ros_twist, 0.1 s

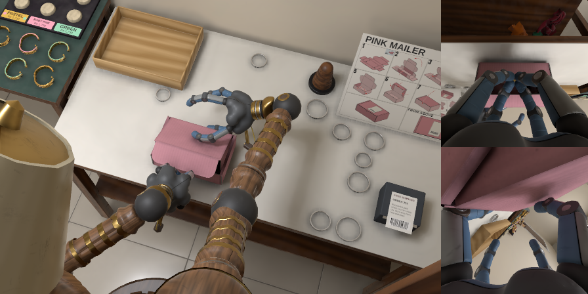R 722 1 918, -14 90 -42, 5 43 90, 117, tips 0 -69 179, 68 0 179, 0 68 179, -67 0 179. L 508 2 897, 57 1 -82, -59 71 -40, 6, tips 0 14 179, 14 1 179, 2 -11 178, -13 2 178. Base. Camera 50 -285 2301, 39 13 -91, 30 -96 -1

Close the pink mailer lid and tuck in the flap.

right_twist: {linear: {x: 0.000, y: 0.000, z: 0.000}, angular: {x: 0.00, y: 0.00, z: 0.00}}
right_gripper: {position: 0.115}
right_thumb: {thumb_x: 0.000, thumb_y: 0.000, thumb_z: 0.000}
right_index: {index_x: 0.000, index_y: 0.000, index_z: 0.000}
right_middle: {middle_x: 0.000, middle_y: 0.000, middle_z: 0.000}
right_ring: {ring_x: 0.000, ring_y: 0.000, ring_z: 0.000}
left_twist: {linear: {x: 0.084, y: 0.000, z: -0.021}, angular: {x: -0.04, y: -0.61, z: -0.04}}
left_gripper: {position: 0.009}
left_thumb: {thumb_x: 0.000, thumb_y: 0.000, thumb_z: 0.000}
left_index: {index_x: 0.000, index_y: 0.000, index_z: 0.000}
left_middle: {middle_x: 0.000, middle_y: 0.000, middle_z: 0.000}
left_ring: {ring_x: -0.011, ring_y: -0.011, ring_z: -0.001}
cmd_vel: {linear: {x: 0.000, y: 0.000}, angular: {z: 0.00}}
